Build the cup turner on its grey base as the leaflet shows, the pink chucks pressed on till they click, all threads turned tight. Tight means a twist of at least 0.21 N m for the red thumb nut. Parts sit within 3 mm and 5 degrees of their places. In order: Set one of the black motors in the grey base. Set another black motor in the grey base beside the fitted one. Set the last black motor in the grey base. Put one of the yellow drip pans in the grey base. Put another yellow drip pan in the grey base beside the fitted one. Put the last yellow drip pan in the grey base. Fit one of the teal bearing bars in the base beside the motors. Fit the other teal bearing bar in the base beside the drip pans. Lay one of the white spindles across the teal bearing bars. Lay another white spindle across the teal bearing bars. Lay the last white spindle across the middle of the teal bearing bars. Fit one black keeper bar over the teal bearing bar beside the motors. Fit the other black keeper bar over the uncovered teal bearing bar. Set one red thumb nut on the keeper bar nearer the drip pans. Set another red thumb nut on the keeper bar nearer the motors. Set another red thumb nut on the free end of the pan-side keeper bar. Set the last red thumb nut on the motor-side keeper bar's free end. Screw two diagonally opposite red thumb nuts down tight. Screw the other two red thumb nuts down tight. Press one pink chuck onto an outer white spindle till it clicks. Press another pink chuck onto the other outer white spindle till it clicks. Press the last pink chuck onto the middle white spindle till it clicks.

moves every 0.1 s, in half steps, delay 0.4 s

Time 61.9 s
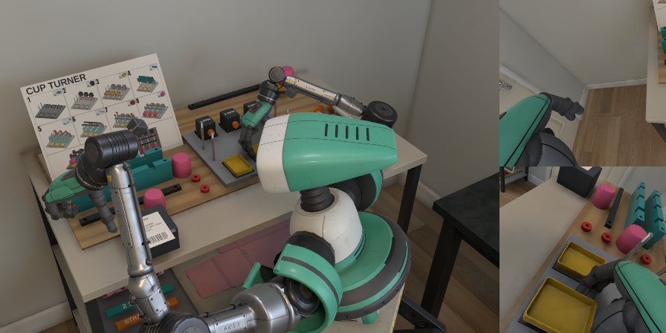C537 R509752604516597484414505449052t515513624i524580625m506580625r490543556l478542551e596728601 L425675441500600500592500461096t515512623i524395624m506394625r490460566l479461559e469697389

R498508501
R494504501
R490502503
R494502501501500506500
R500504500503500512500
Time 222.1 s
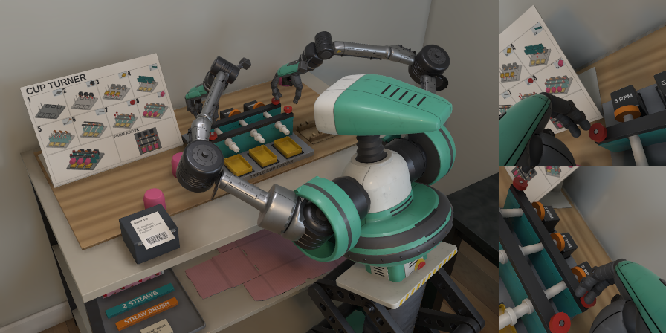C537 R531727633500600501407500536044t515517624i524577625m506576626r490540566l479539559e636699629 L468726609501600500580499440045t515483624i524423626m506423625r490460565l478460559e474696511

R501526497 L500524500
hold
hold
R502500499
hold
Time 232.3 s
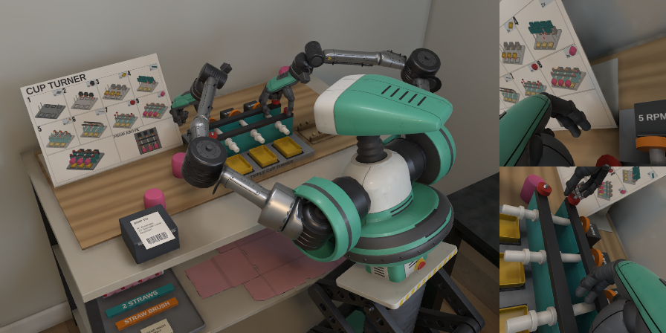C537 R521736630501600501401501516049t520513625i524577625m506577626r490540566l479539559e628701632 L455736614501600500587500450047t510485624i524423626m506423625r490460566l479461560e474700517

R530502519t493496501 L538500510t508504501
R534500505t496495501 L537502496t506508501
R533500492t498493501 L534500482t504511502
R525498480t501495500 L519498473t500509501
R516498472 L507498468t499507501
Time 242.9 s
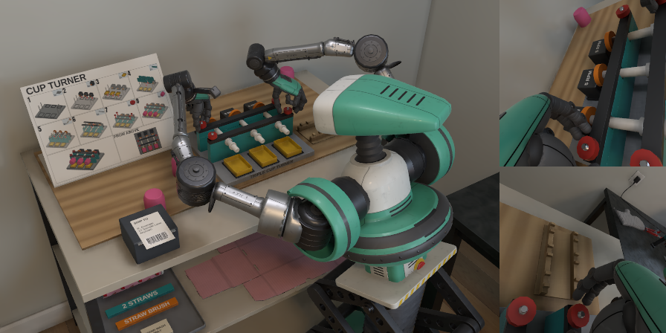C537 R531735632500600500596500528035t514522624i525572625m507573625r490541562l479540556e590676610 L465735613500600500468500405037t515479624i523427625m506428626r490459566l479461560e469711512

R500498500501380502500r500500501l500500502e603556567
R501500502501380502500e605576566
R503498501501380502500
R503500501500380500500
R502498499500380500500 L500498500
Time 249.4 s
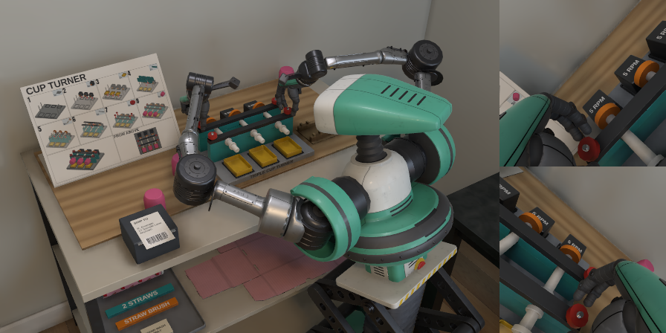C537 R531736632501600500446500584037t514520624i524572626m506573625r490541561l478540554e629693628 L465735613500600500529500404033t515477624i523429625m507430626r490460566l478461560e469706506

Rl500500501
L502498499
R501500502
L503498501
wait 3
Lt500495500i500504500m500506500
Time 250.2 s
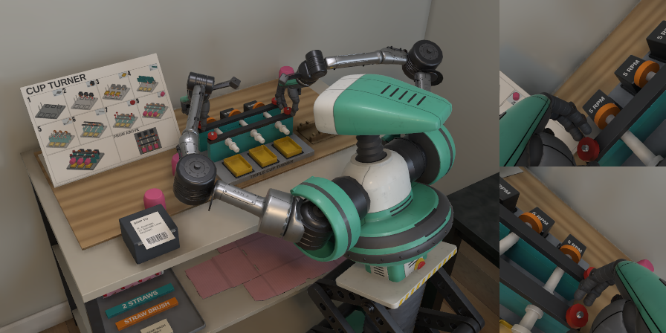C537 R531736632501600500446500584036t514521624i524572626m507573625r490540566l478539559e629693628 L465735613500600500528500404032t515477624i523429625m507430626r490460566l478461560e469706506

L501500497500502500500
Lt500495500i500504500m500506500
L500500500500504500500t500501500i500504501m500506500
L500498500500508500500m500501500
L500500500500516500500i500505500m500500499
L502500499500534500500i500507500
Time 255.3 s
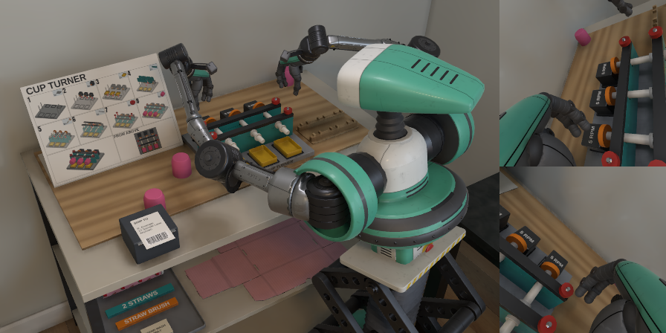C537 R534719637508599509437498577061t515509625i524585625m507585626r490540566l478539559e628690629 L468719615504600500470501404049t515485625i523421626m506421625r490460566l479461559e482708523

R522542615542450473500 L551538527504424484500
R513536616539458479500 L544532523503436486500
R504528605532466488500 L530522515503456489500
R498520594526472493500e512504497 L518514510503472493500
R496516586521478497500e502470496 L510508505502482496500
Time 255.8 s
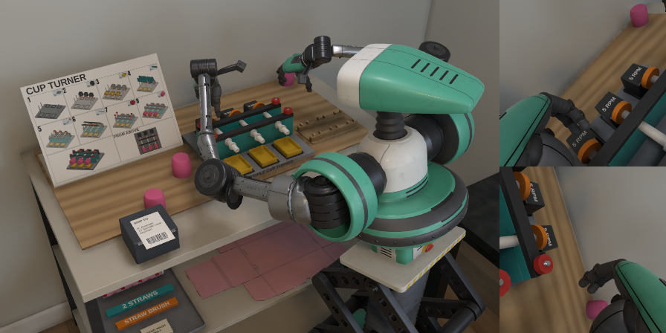C537 R540729660519587546410497544079t515500625i524594626m507594626r490540566l478539559e638695629 L480727621514599506527501404050t515486624i523421626m506421625r490460566l479461559e482720520

R494514583520480498500e494438494 L507502503
R493514581518480499500e481428492 Le501502502
R493516590520480498500e467434492
R495520608522476498500e449442493
R495522620527474498500e437462496
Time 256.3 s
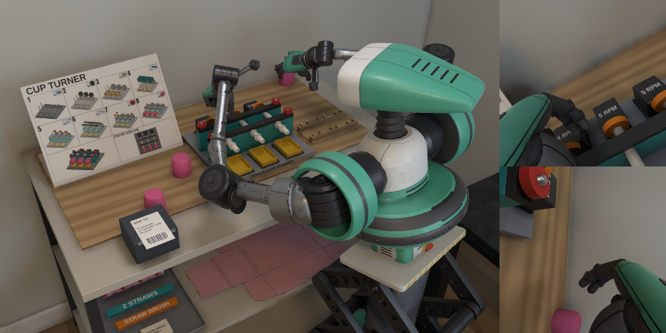C537 R540735687512572569402498519079t515500625i524594626m507594626r490540566l478539559e640692628 L485731624518598512551501414050t515486624i523421626m506421625r490460566l479461559e484724521

R498520625527474498500e422488502
R496516605524476497500
R494508576518482499500
R495504550513488502500
R497502534507492500500
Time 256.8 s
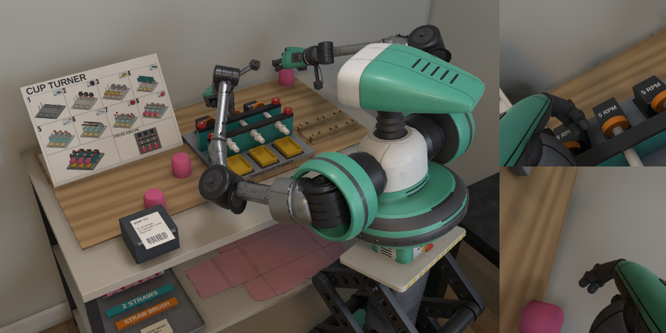C537 R539740715498556583400499498079t515500625i524594626m507594626r490540566l478539559e626680627 L485731624518598512551501414050t515486624i523421626m506421625r490460566l479461559e484724521

R500502519
hold
hold
hold
R500518500500500500500m500499500 L502522499499500498500t500496500i500502500m500502500
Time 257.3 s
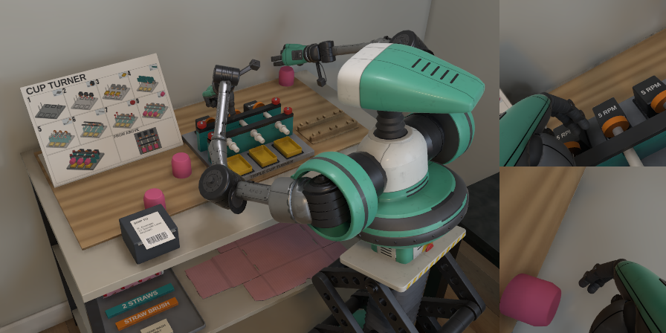C537 R537741725491549587401501489079t515500625i524594626m507594626r490540566l478539559e617685628 L485731624518598512551501414050t515486624i523421626m506421625r490460566l479461559e484724521

R498540501t500504500i500497500m500495500 L500542500497500499500t500493500i500505500m500505500
R497554502 L500552500m500505500
R498552504i500497500m500495500 L500538500t500495500i500505500m500505500
R501544502t500503500i500497500m500495500 L502522499t500496500i500505500m500505500
R503534501t500504500i500497500m500495500 Lt500496500i500505500m500505500
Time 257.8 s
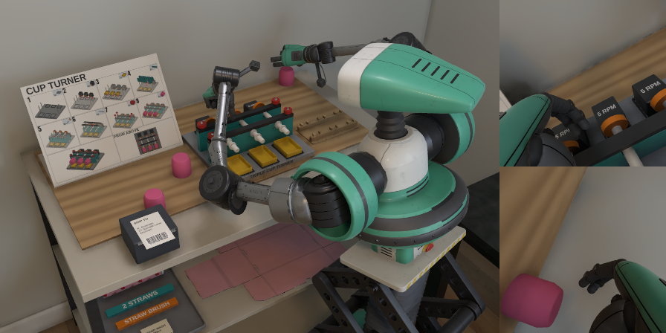C537 R537745725491549587401501489077t515500625i524593626m507592626r490540566l478539559e617689629 L485735624519598511551500414044t515482625i523423626m506423625r490460566l479461559e484726520

Ri500497500m500495500 Lt500496500i500506500m500505500
R499506498t500503500i500497500m500495500 Lt500496500i500506500m500505500
R499498498500500500500t500503500i500497500m500495500 Lt500495500i500506500m500505500
Rt500504500i500497500m500494500 Lt500495500i500506500m500505500
Ri500497500m500494500 Lt499495500i500506500m500505500
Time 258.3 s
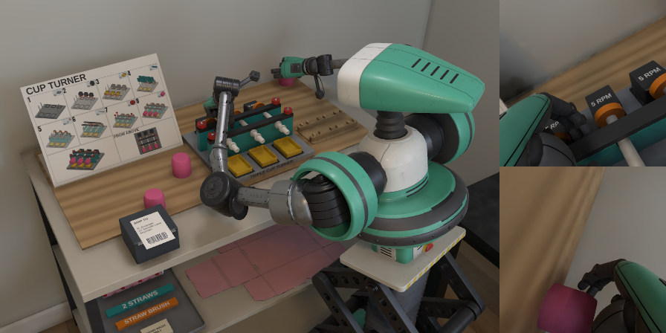C537 R537755726491549587401501489064t515507625i524588626m507583626r490540566l478539559e618698630 L485740624518598510551500414028t515475625i523432626m506432625r490460566l479461559e485728519

R500498500t500499500i500497500m500499500 Lt499495500i500501500m500505500
Ri500496500 Lt500491497i499506498m500504498
Ri500496500m500500499 Lt503470487i498516493m499513493r500499498l500500498
Ri500496500 Lt507455473i496526488m498522487r500500497
Ri500495500 Lt508451468i495528486m498525485l501500497
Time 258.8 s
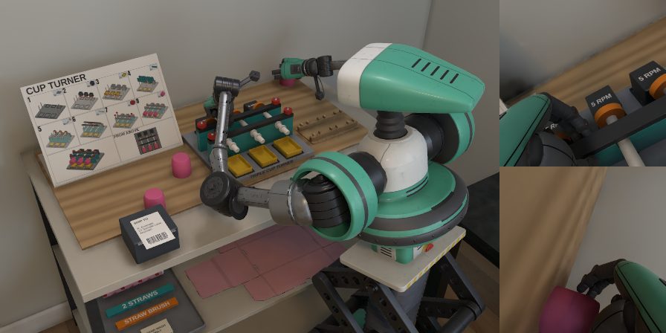C537 R537755726491549587401501489057t515508625i524583626m507578626r490540566l478539559e618698630 L485740624518598511551500414017t515470625i524437626m506437626r490460566l479461559e485728519

Ri500495500 L500498500i495529486r500500497
Ri500498500 Lm495525486r500500497l501500498
Rt501522498i499490498m500490498r500500499l500500499 Lr500500497l500500498
Rt503544490i498480495m499480494r500500497l501500497 Li496529486r500500497l500500498
Rt505557479i497472491m499474490
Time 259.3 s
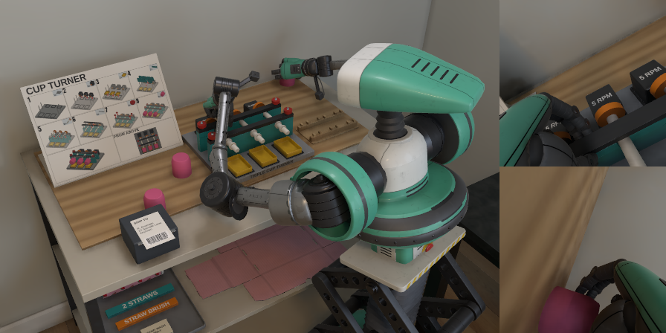C537 R537755726491549587401501489056t515507625i524577626m506578625r490540566l478539559e617698630 L484741624518598510551500414013t516467624i524439625m508438625r490460562l479461556e485728519

Ri497472491r500500497l501501497 Lm498526485r499499498l500499498
Rt506557477i497468490m499471489r500500497
Rl500500498
Rr500500497l500500498 Lr500499498l500499499
hold
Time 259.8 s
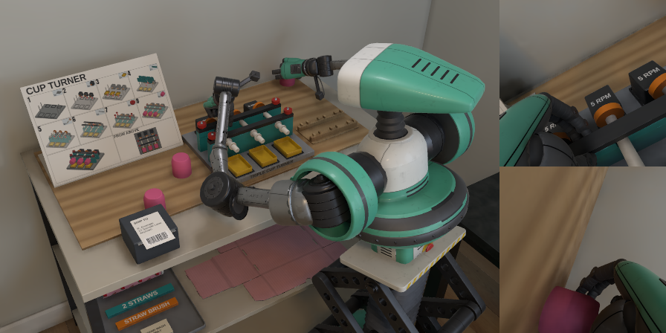C537 R537755726491549587401501489050t515511625i523577625m506576625r490540562l479540556e617698630 L485741624518598510551500414013t515466624i523439625m507438625r490460558l479460553e485728519

R500494500r500501497l500501498
R499468498 Lr500498499l500499499
R498440492498502501500
R499420468494512501500i498468490r499501499l500501499
R505422439486524504500
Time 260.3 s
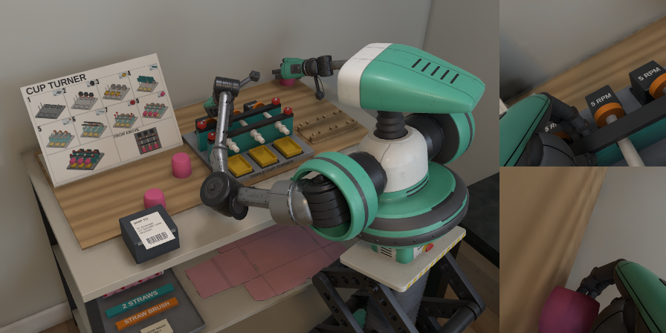C537 R537755726491549587401501489050t515511625i523576625m506576625r490541559l479540553e617698630 L485741624518598510551500414013t515467624i524439625m507439625r490459556l478459552e485728519

R510444408477538504500
R511468386471546506500r500501499l500500499e548456487
R508482374469550507500e545486494
R511482374469552507500e531498498
R513482373468554510500e518500499
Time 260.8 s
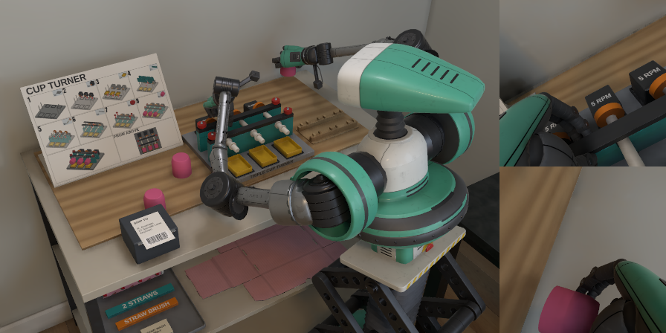C537 R538739715502556583400498504050t515511625i523576625m506576625r490542557l478542552e624681627 L485741624518598510551500414013t515467624i524439625m507439625r490457556l478458551e485728519

R511480374469556511500e501492497
R512480376470558516500e492484495
R510480377472560519500
R510480377472562524500
R509480375473564528500
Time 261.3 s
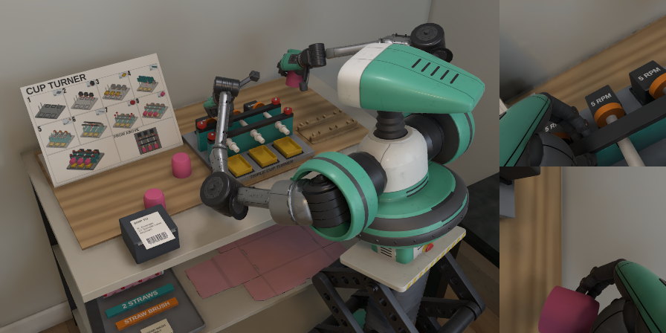C537 R542735680530578555415496552050t515511625i524576625m507576625r490543556l478542551e631678626 L485741624518598510551500414013t515467624i524439625m507439625r490457556l478458551e485728519

R510480377475568532500
R509478378478572537500
R506476378482576541500e476470487
R503474381487580545500e474464483
R500476388494584548500
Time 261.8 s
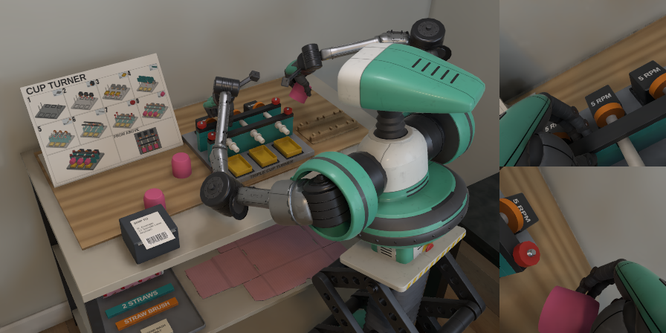C537 R544731651530593522450495586050t515511625i524576625m507576625r490543556l478542551e628674624 L485741624518598510551500414013t515467624i524439625m507439625r490457556l478458551e485728519

R497476394501584548500e456462477
R492478402508584549500e444442461
R488476409516584546500e433428442
R485478416521584543500e417436435
R483486424526582540500e408450429
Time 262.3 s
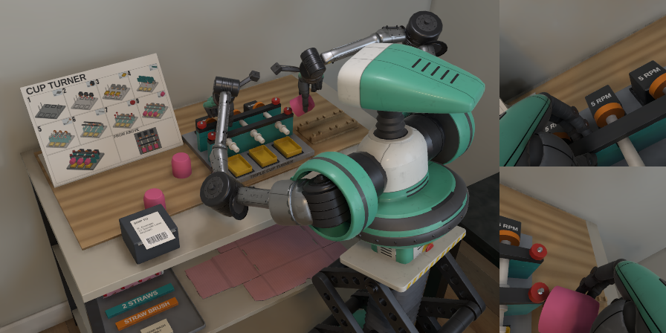C537 R543725620494600507525495597050t515511625i524576625m507576625r490543556l478542551e621666621 L485741624518598510551500414013t515467624i524439625m507439625r490457556l478458551e485728519

R481514437525570534500e407472439
R483550452520556525500
R488576472509532515500
R494590490
R502586499498502501500
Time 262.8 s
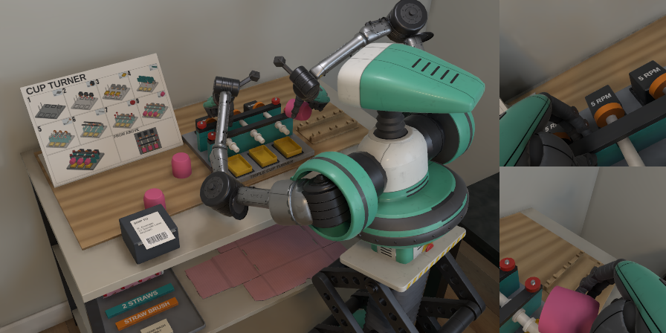C537 R539723602474589539581497559050t515511625i524576625m507576625r490543556l478542551e601652605 L485741624518598510551500414013t516466624i524439625m507439625r490457556l478458551e485728519

R500572500
R499542498
hold
hold
hold
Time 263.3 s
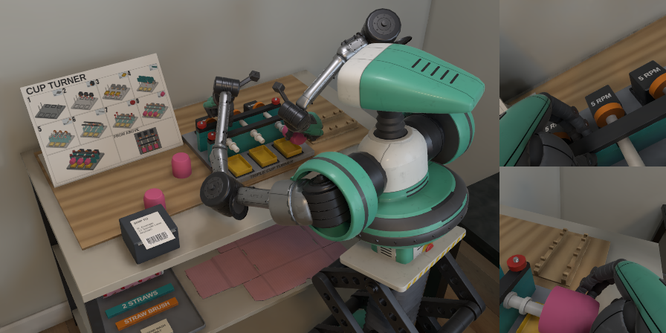C537 R538742601474586544586500551050t515511625i524576625m507576625r490543556l478542551e588660604 L485741624518598510551500414013t515467624i524439625m507439625r490457556l478458551e485728519

R499500505501500502500
R496500512503500501500 Lt509452469m497526484
R494500517
R491500517
R491500517
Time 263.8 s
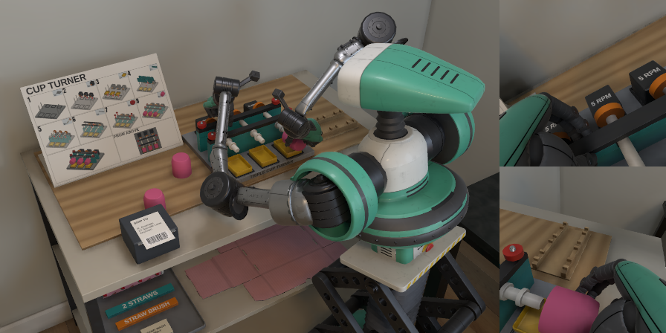C537 R537744601474586544586500551050t515511625i524576625m507576625r490543556l478542551e587661604 L485741624518598510551500414013t516467624i524439625m507439625r490457556l478458551e485728519

R492500514
R495498510
hold
hold
hold
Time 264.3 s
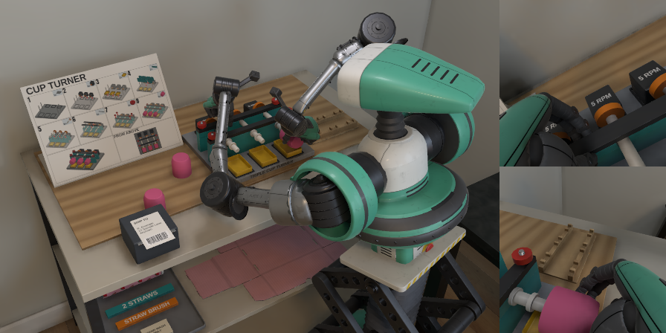C537 R536744605474586544586499551050t515511625i524576625m507576625r490543556l478542551e587661605 L485741624518598510551500414013t516467624i524439625m507439625r490457556l478458551e485728519

R495500510
R487500522
R485500525500504500500e496500498 L502498499
R486498523501506502500
R486498520501508502500 L503498493
R483498526501508502500 L505500490
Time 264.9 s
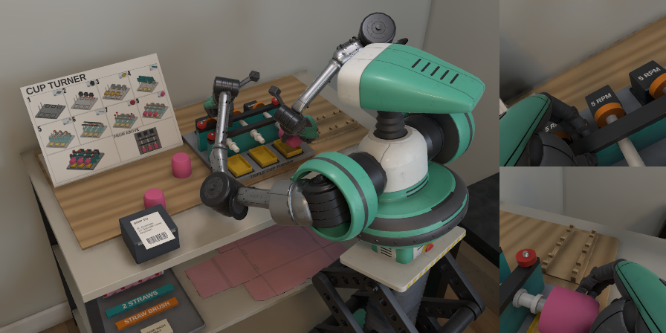C537 R534744607474586544586499551050t515511625i524576625m507576625r490543556l478542551e587662606 L485741624518598510551500414013t516467624i524439625m507439625r490457556l478458551e485728519

R481498530503508501500 L509500488t508454470i495530485m497528483
R478500534503506501500 L511500487
R479500531504504502500t514556478 Lt507456469m497529484
R483502529 L508500490
hold
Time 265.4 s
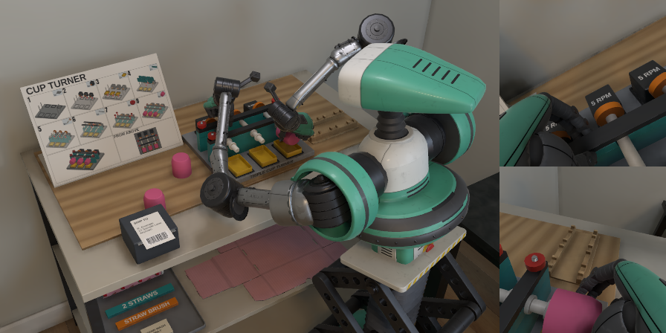C537 R533744610478586545589499545049t506512624i522575625m505577625r490543556l478542551e586662605 L485740623518598511551501414013t516463623i524435626m507435626r490457556l478458551e485729518

hold
hold
R493500511502494503500 L502500499
R499500503502488503500 L499500505
R504502495502486503500 L497500507
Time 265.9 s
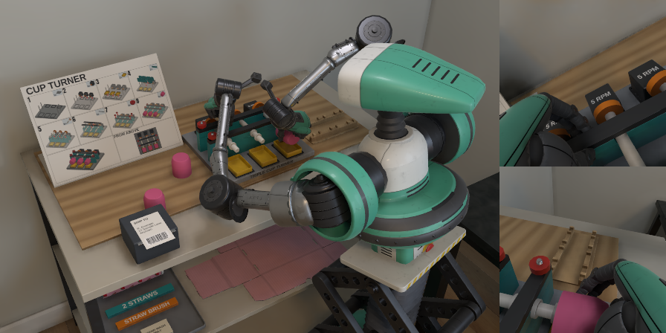C537 R532744612479586546590499543048t500513622i522575625m505577625r490543556l478542551e585663605 L485740622517598512551502414013t516461622i524433627m507433626r490457556l478458551e484729518

R505502490501486502500 L497500507i495532485m497529484
R504500491501490502500 Li495530486m498527485
R503498493t511556478i497470490m498472489 Li495528487m498525486
L498500501
Rt508556477
hold
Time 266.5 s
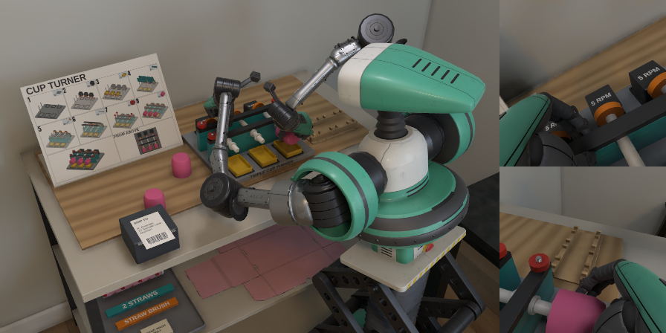C537 R532744610474586545586500550049t509511624i524575625m507576625r490543556l478542551e587662605 L485740623518598511551500414013t516465623i524438626m507438625r490457556l478458551e485728519

hold
R504498495
R503498493t508556478
hold
Rt507556478
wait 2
R501500497t501531494i499484497m500485496 Lt503472488i496514495m500512494
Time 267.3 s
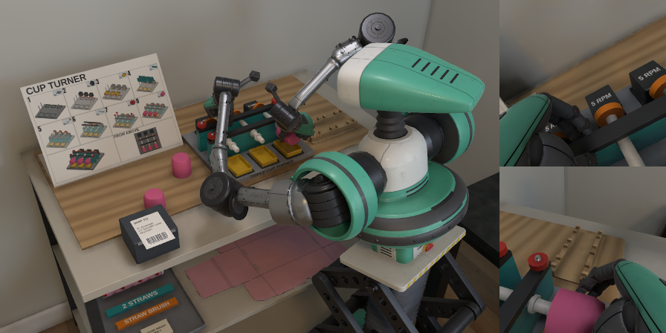C537 R533744610474585545586500550049t508511624i524575625m505576625r490543556l478542551e587662605 L485740624518598510551500414013t516466623i526438626m505438625r490457556l478458551e485728519

R500498500t501500500i500499500m500499500 Lt500499500i500501500m500501500
R500498500t500499500i500501500m500501500 L500498500t500501500i500499500m500499500
Rt500499500i500502500m500501500 Lt500501500i501499500m500499500
Rt500500499i500502500m500502500 Lt500501499i500498499m500498499
Rt500499500i500502500m500502500 L500494500t500501499i500498499m500498499
Rt503495500i500508500m500509500r500500503l500499503 L500468500t500508500i499492500m500492500r500501504l501502502
R502494496t505492501i500513500m500513500r500499504 L495440496501502497500t500514500i499488500m501488500l500501502
R512480481t505495501r500497504l501498506 L477424477504508491500t500516501i499485500m501484500r500502507l500501504
R521460464t504499501i500504500m501504500r500498505 L453430453507514480500t499517501i499484500m501483500l500501503
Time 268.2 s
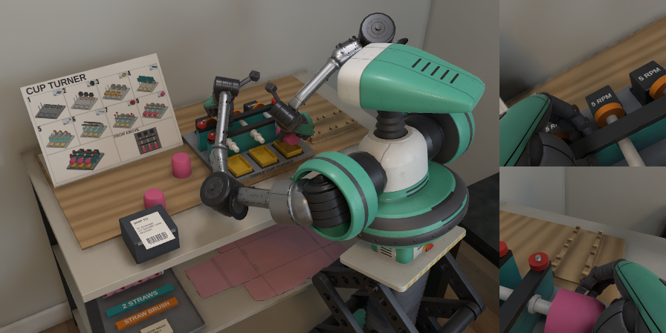C537 R533744610474586545586500551055t508508623i524578626m506579625r490543556l478542551e587662606 L485740624518598510551500414019t516470623i526435625m505435625r490457556l478458551e485728519

R521440464501498497500t502502500r500499505l500500503 L427454429510522471500t499517501i499484500m500483500r500499503l501502504
R510430478498490497500r500501503l500500502 L411480414512528462500t500513500i499488500m500488500r500500502l501501503
R484448512494466490500t501501500r500500502 L401496408513530460500m500495500r500500502l501501504
R458472544487440482500r500500502l501500501e546494522 L402498410515530459500l500500502
R441490565483420475500l501500501e550506533 L405502412515530459500r500501501l500500502
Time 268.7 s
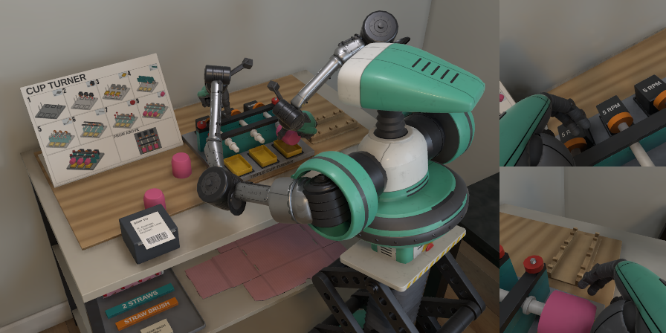C537 R535739606473585545586500551074t514502625i524591626m506591625r490540562l478539557e590658604 L479726618528595512545498411060t515490624i525415626m506414625r490459563l478460555e481724516

R435490571482412474500 L411512418512530462500r500501501
R431490572486408473500 L435540439509522472500
R429492573492408472500 L463570462506514483500
R428492571498408469500 L485584483
R427492569502410468500e500526519 L495570496
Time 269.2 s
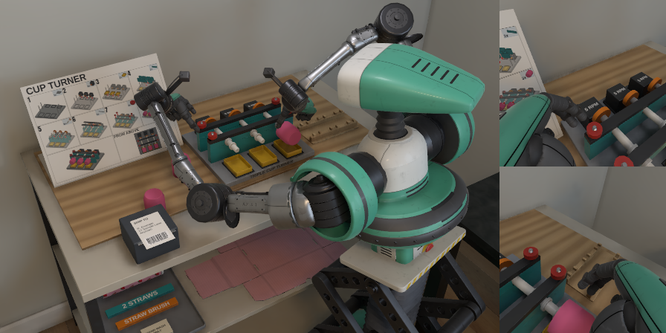C537 R527730612471593523556497583072t515503624i524590626m507591625r490540566l479539559e601657610 L456724596562578511519499402079t515500624i524406625m506406625r490460566l479461559e477722507

R430492563504414472500e489526513 L500542500
R440498555504424476500e483526510 L500516500
R459518536504446484500
R477532521502470492500
R491530508501488497500
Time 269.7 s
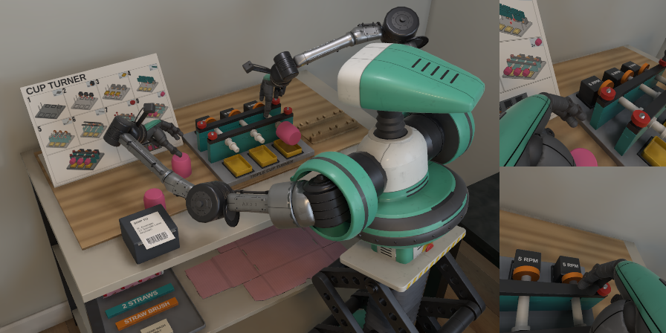C537 R510728629490599501480497598072t515503624i524590626m507591625r490540566l479539559e604664616 L449740589571570508511501401079t515500624i524406625m506406625r490460566l479461560e478725507

hold
hold
hold
Le496494493
Le491486485
